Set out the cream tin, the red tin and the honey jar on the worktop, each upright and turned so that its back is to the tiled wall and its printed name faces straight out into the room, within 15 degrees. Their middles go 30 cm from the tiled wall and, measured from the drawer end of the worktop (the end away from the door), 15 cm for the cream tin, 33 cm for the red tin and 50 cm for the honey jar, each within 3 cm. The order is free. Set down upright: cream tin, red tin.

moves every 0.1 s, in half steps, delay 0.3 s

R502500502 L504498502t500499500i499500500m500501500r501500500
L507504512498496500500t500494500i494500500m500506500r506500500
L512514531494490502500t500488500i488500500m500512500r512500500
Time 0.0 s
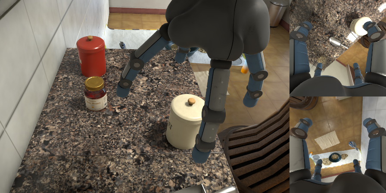C542 R581570561490600502442493581195t500390679i609500679m500609679r391500679e578504458 L524558315494600506498494600195t500610679i610500679m500390679r390500679e624500269

L517524551490482501500t500489500i488500500m500512500r512500500
L522532565488474501500t500491500i489500500m500511500r511500500
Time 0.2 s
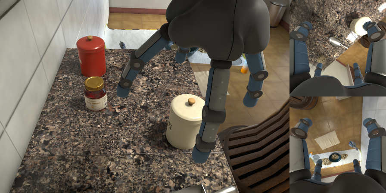C542 R581570561490600502442493581195t500390679i609500679m500609679r391500679e578505458 L524559316494600506497494600195t500608679i608500679m500392679r392500679e624500270

L522534569486468503500t500494500i489500500m500511500r511500500
L522534565484468503500t500495500i489500500m500511500r511500500
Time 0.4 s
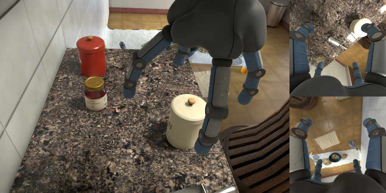C542 R581570561490600502442493581195t500390679i609500679m500609679r391500679e578505458 L525562321493600501491498600178t500599679i599500679m500401679r401500679e622499270

L520534561484468501500t500495500i489500500m500511500r511500500
L519534559484468501500t500493500i490500500m500510500r510500500
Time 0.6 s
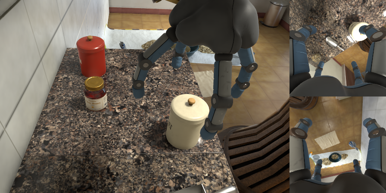C542 R581570561490600502442493581195t500390679i609500679m500609679r391500679e578505458 L527566328492600495479503598167t500594679i593500679m500407679r407500679e619496272

L519534557486468503500t500492500i496500500m500504500r504500500
L519534555486468503500t500491500i496500500m500504500r504500500
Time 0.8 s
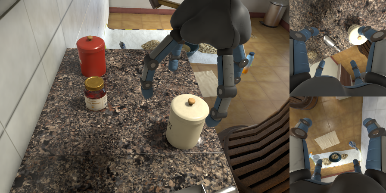C542 R581570561490600502442493581195t500390679i609500679m500609679r391500679e578505458 L530570334493599488467509594157t500591679i586500679m500414679r414500679e615493276

L521536555484468503500t500498500i499500500m500501500r501500500
L519538557484468501500t500494500i483500499m500517499r517500499
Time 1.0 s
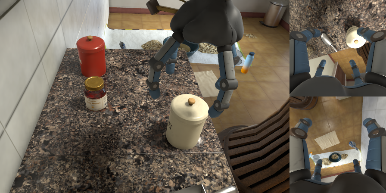C542 R581570561490600502442493581195t500390679i609500679m500609679r391500679e578505458 L531574340494598481455514588147t500586679i581500679m500419679r419500679e609491280

L518542561484468501500t500500499i499500500m500501500r501500500
L520546563484468503500t500497500i497500500m500503500r503500500
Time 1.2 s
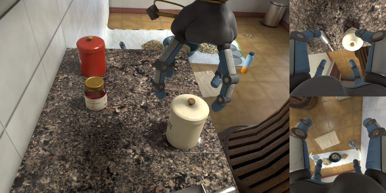C542 R581570561490600502442493581195t500390679i609500679m500609679r391500679e578505457 L533578346496597474445519581142t500582679i580500679m500420679r420500679e602490285

L521542559488472503500t500499500i507500500m500493500r493500500
L517534549492480502500t500498500
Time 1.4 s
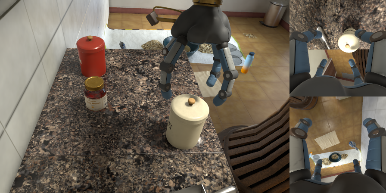C542 R581570561490600502442493581195t500390679i609500679m500609679r391500679e578505457 L535583352499595468435523572132t500580679i572500679m500428679r428500679e594490291

L512522531494488500500
hold
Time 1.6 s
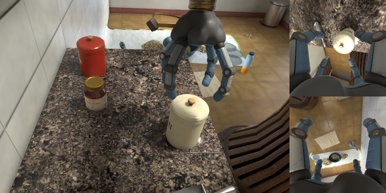C542 R581571562490600502442493581195t500390679i609500679m500609679r391500679e578505457 L537588358501593463427526563135t500580679i575500679m500425679r425500679e586491297

hold
hold
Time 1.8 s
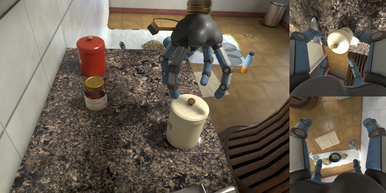C542 R581570561490600502442493581195t500390679i609500679m500609679r391500679e578504457 L538591361503592461424528559137t500579679i578500679m500422679r422500679e582493301

hold
L502498504
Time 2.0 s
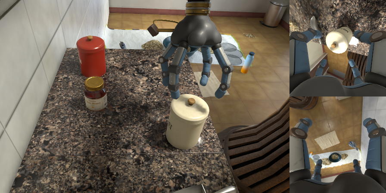C542 R581570561490600502442493581195t500390679i609500679m500609679r391500679e578504457 L538591362504592460424528558137t500579679i578500679m500422679r422500679e582493301

L504496506
hold
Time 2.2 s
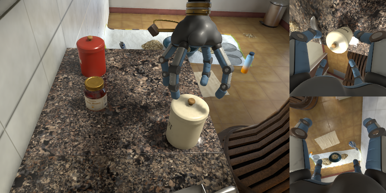C542 R581570561490600502442493581195t500390679i609500679m500609679r391500679e578504457 L538591361504592461424528558137t500579679i578500679m500422679r422500679e582493301

hold
L504500500
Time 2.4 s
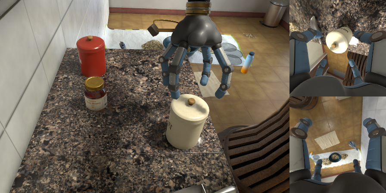C542 R581570561490600502442493581195t500390679i609500679m500609679r391500679e578504457 L538591362504592461424528559137t500579679i578500679m500422679r422500679e582493302

L502514494500498500500
L503532488500496500500
L503556482500494500500
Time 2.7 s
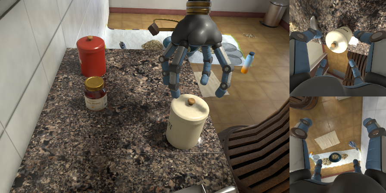C542 R581570561490600502442493581195t500390679i609500679m500609679r391500679e578504457 L538590362503592461424528559137t500579679i578500679m500422679r422500679e582493302

L505574478500492500500
L505582478500492500500e491560489
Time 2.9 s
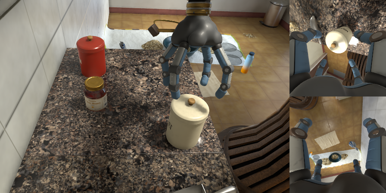C542 R581570561490600502442493581195t500390679i609500679m500609679r391500679e578504457 L538593361504592461423528558137t500579679i578500679m500422679r422500679e581495301

L503576482500492502500t500497500i497500500m500503500r503500500
L505560490t500491500i491500500m500509500r509500500
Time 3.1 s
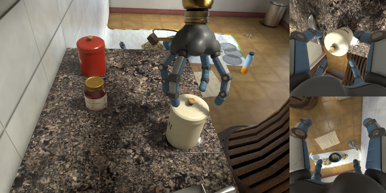C542 R581570561490600502442493581195t500390679i609500679m500609679r391500679e578504457 L539600359505592461422528556137t500579679i578500679m500422679r422500679e581500300

L504542496500498502500t500499500i499500500m500501500r501500500
L504530498t500491499i487500499m500513499r513500499
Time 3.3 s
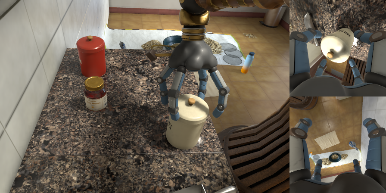C542 R581570561490600502442493581195t500390679i609500679m500609679r391500679e578505457 L539609356507592461420528553137t500579679i578500679m500422679r422500679e580506299

L504524498t500498500i498500500m500502500r502500500
L502514500t500496500i495500500m500505500r505500500
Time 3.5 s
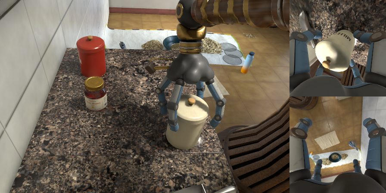C542 R581570561490600502442493581195t500390679i609500679m500609679r391500679e578504457 L539615355507592461419528552127t500573679i574500679m500426679r426500679e579509299

L502502500t500496500i494500500m500506500r506500500
Lt500483498i475500496m500525496r525500496
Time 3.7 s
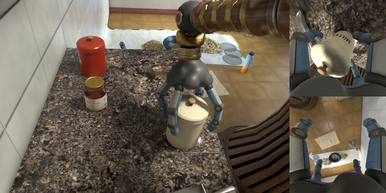C542 R581570561490600502442493581195t500390679i609500679m500609679r391500679e578504458 L539619355507592461419528552121t500571678i570500678m500430678r430500678e579511298

Lt500499500i499500500m500501500r501500500
Lt500498501i501500501m500501501r501500501
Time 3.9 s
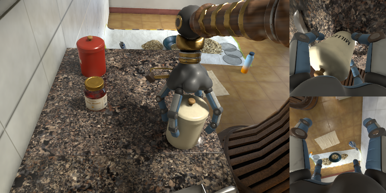C542 R581570561490600502442493581195t500390679i609500679m500609679r391500679e578504457 L539620355507592461419528552119t500570679i569500679m500431679r431500679e579511298

Lt500493499i489500499m500509499r511500499
Lt500478495i468500492m500531492r531500492
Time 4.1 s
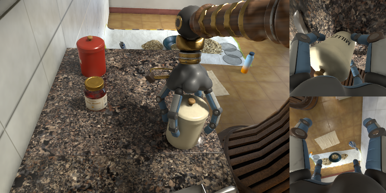C542 R581570561490600502442493581195t500390679i609500679m500609679r391500679e578505457 L539620355507592461419528552100t500562678i560500678m500442677r440500678e579511298

Lt500467490i454500483m500545483r545500483
Lt500467489i453500481m500545481r547500481
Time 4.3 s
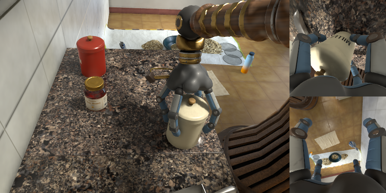C542 R581570561490600502442493581195t500390679i609500679m500609679r391500679e578505457 L539620355507592461419528552105t500564679i563500679m500439679r438500679e579511298

L502498502
Lm501544482r546501481
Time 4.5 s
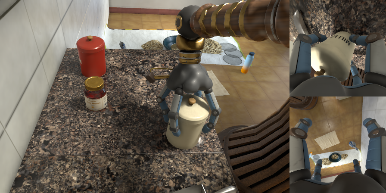C542 R581570561490600502442493581195t500390679i609500679m500609679r391500679e578505457 L539620355507592461419528552098t500561678i559500678m500443678r441500678e579511298

hold
hold
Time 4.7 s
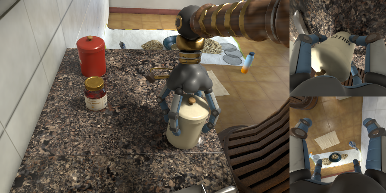C542 R581570561490600502442493581195t500390679i609500679m500609679r391500679e578505457 L539620355507592461419528552096t500560678i558500678m500444678r442499678e579511298

L502482504500502500500
L500466506500506500500
L497456514500516500500
L495452522500526500500
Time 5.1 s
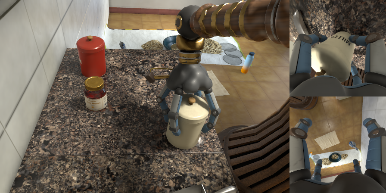C542 R581570561490600502442493581195t500390679i609500679m500609679r391500679e578505457 L539620355507592462419528552096t500560678i558500678m499444678r442499678e579510298

L490456531498532500500
L486462539498534500500
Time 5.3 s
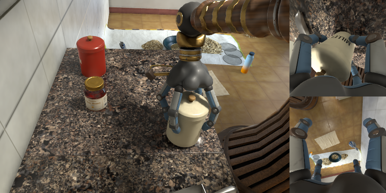C542 R581570561490600502442493581195t500390679i609500679m500609679r391500679e578505457 L538616355505592462421527555096t500560678i558500678m499444678r442500678e580507298

L485472543500536500500
L483478545500538500500
